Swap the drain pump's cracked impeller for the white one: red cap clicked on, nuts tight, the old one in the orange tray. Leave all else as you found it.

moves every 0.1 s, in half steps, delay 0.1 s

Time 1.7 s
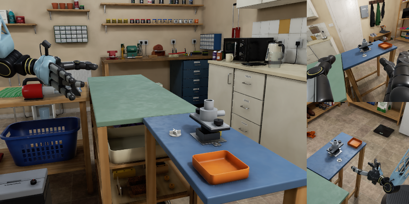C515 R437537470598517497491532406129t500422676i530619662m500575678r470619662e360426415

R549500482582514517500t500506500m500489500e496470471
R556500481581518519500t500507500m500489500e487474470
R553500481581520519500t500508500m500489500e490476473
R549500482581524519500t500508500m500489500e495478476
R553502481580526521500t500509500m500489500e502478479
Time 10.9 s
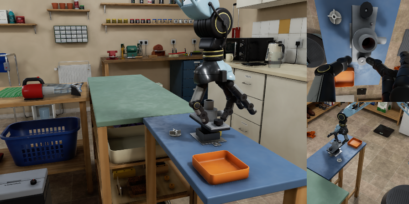C515 R542566435506600502596494527041t500470676i530619661m500535679r470619662e462422391

R558504497i500502499m500496500r500502499
R525500457i500503498m500501500r500503498
R523496441i500503498r500503498
R533500441
R494502448t500509498
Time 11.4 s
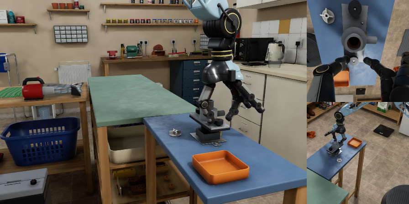C515 R550566434505600501596495527042t500462677i530623659m500527678r470623659e468426390

R435500459t500510498r500501499
R434494502t500504499r500502498
R473498545t500501500i500500499
R488504558t500499500i500501499r500503497
R475506553i500502498m500499501
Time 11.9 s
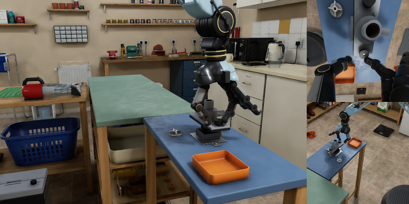C515 R544566429506600502596493527036t500471675i530623658m500530677r470622660e464421388

R509504548i500503497m500495500r500504496
R556502538i500504497m500492499
R558502497m500496499
R527500455i500503497m500499500
R523496441i500501499m500501500
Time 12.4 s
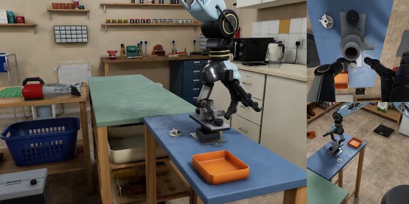C515 R550567440505600501596495527036t500469676i530624658m500528678r470622660e467427392

R534500442
R494502448t500508499
R435500459t500510499e461454484
R434494502t500504500
R473498545t500501500
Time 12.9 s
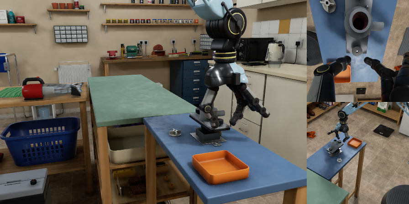C515 R547567426505600502596494527037t500469676i530625657m500529678r470622660e466421386

R487504557t500499500
R476506555m500498500
R510502547m500494500
R557502540m500491499
R558502497m500496500r500505496
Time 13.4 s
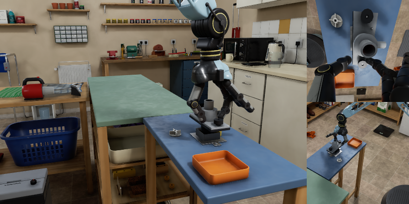C515 R545566439506600501596494528037t500470676i530625657m500530678r470622660e465427393

R525500457m500499500
R523496441m500501500r500503497
R534500442
R494502448t500508499r500499500
R435500459t500510498
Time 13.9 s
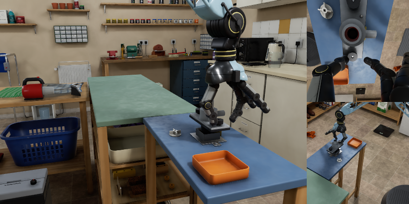C515 R553567431505600501596495527043t500462677i530625657m500528678r470625656e469426388

R436494500t500505499
R475498543t500501500r500501500
R487504557t500499500r500500501
R476504555r500500501
R509502548m500494499
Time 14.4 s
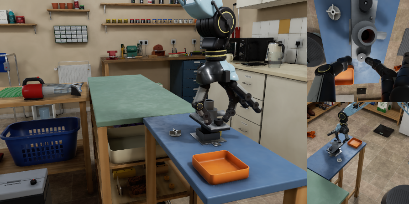C515 R543566434506600502596494527042t500470676i530625657m500535679r470625656e462422390

R556502538m500491498
R558504497m500496499r500501499
R527500455m500499500
R523496441m500501500
R534500442
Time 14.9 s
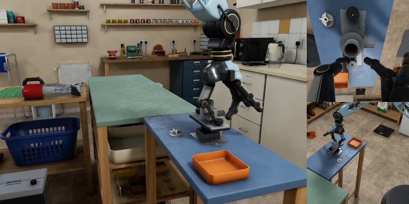C515 R549566437505600501596495527039t500465676i530625657m500527678r470624658e467427391

R492502449t500508499
R434498461t500510498
R434494502t500504499e460470507
R475498543t500501500
R488506558t500499500
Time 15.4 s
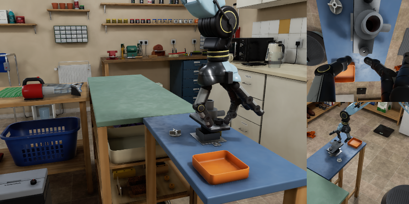C515 R544566428506600502596493527035t500471675i530625657m500529678r470623658e463421388

R476506555
R510502547m500495500
R556502538m500492499
R558502497m500496500
R525500457m500499500
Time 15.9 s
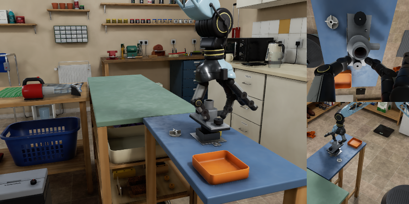C515 R547566440506600501596494528036t500470675i530625657m500529678r470623658e465426393

R523496441
R534500442
R494500448t500508499
R434498454t500510499
R433494473t500504500
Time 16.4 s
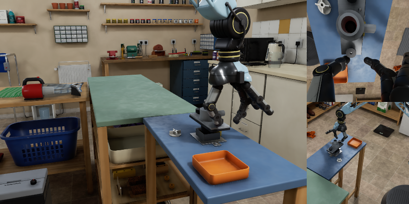C515 R552567428505600501596495527038t500466676i530625657m500528678r470623658e468424387

R473498490t500501500
Rt500499500
hold
hold
R500500500
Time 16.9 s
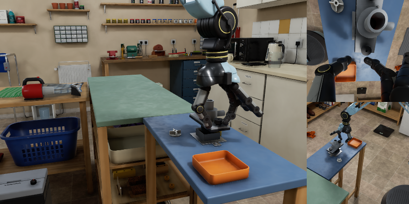C515 R543566425506600502596494527035t500470676i530625657m500528678r470623658e464419385

R502500516
R503500545
R496500558
R476502558
R488502551
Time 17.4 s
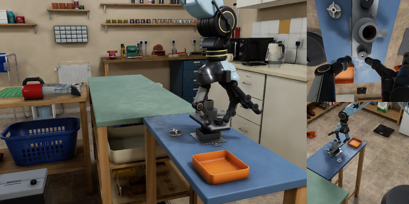C515 R544566431506600501596494527040t500470676i530625657m500533679r470623658e463421389

R538502544m500491499
R562502516
R540502473m500499500
R518496447
R533498441
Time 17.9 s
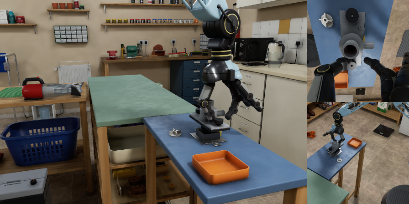C515 R550566439505600501596495527037t500467676i530625657m500527678r470623658e467427392

R520500446t500506499
R460500450t500510498
R426498477
R455496526t500502500e469490518
R484502556e481512534
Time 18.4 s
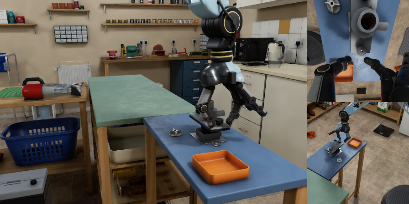C515 R545566426506600502596494527035t500470676i530625657m500528678r470623658e465420385

R477504559t500499500
R487504550t500499500
R537502547500498500500m500491498
R563502521
R540502473m500498500
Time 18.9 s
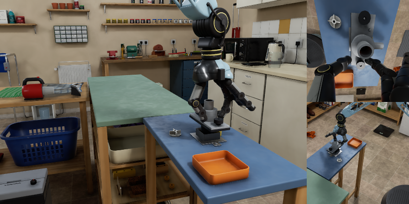C515 R545566439506600501596494528037t500470676i530625657m500529678r470623658e463425393

R520498446m500501500
R535498439
R518500447t500506499m500501500
R460500450t500510498
R427496479
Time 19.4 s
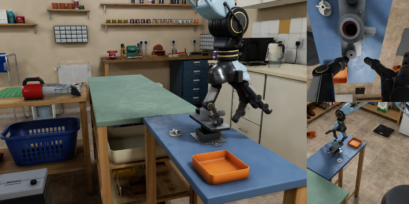C515 R553566429506600502596494528041t500465677i530625657m500529678r470623658e468425388

R456496525t500502500
R486502555t500499500
R478504558
R487504550t500499500m500496500
R537502547m500492499
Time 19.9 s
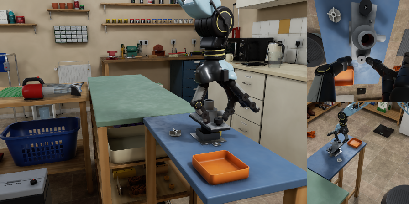C515 R543566434506600502596493527042t500470676i530625657m500535679r470623658e462421390

R564502520
R541502475m500499500
R520498446
R533498443
R516502451t500506499
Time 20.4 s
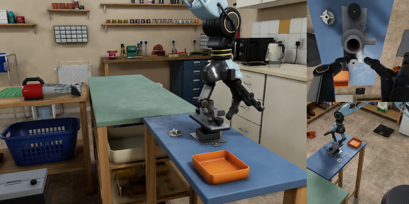C515 R550566435506600501596494528041t500464676i530625657m500528678r470623658e467426390

R457502455t500508499
R426498480
R456496525t500501500
R486502552
R479504555e482512533
